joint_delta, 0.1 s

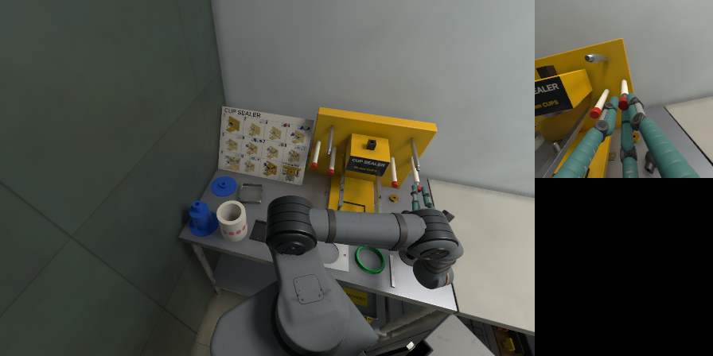R joints 19 105 84 75 69 104 -42, 186 -601 195, 69 -72 0, -63 -60 50, 19. Torso joints 826. Base. Head -31 48. Camera 7 129 858, 57 -34 -75, -51 -86 0

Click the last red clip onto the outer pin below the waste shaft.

R504489502495508495505481 B500500500
